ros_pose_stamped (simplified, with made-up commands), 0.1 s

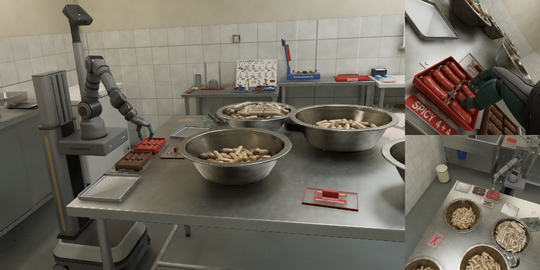R 462 -201 923, 0 0 -100, 100 4 0, 25, tips 13 20 105, 18 58 105, 3 58 105. Base. Camera 1143 -1673 1433, -25 92 -30, 97 24 -6
pose: {position: {x: 0.4624, y: -0.2005, z: 0.9227}, orientation: {x: 0.692, y: 0.722, z: 0.000, w: 0.001}}
gripper: {position: 0.0251}
thumb: {thumb_x: 0.0127, thumb_y: 0.0203, thumb_z: 0.1046}
index: {index_x: 0.0177, index_y: 0.0576, index_z: 0.1053}
middle: {middle_x: 0.0032, middle_y: 0.0584, middle_z: 0.1053}
base: {forward: 0.0000, left: 0.0000, turn_left: 0.000}

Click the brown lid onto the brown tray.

pose: {position: {x: 0.4628, y: -0.1984, z: 0.9226}, orientation: {x: 0.692, y: 0.722, z: 0.000, w: 0.000}}
gripper: {position: 0.0250}
thumb: {thumb_x: 0.0128, thumb_y: 0.0199, thumb_z: 0.1049}
index: {index_x: 0.0177, index_y: 0.0572, index_z: 0.1054}
middle: {middle_x: 0.0032, middle_y: 0.0586, middle_z: 0.1050}
base: {forward: 0.0000, left: 0.0001, turn_left: 0.000}
